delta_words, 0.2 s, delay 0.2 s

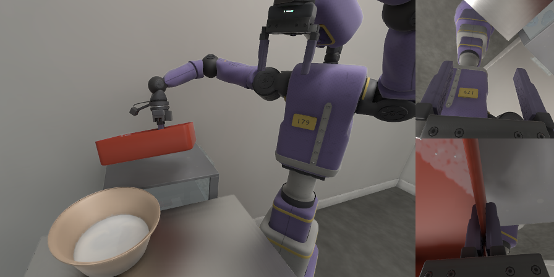R -153 281 674, 11 96 -27, 1 27 96, 3. L 138 15 392, 0 100 0, -82 0 57, 68. Camera 486, 2 39 92, 100 -4 0

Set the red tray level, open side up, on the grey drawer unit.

R left 27 down 19 away 98 tipaway 9 ccw 4 tipleft 9 close 3 L right 0 tipaway 0
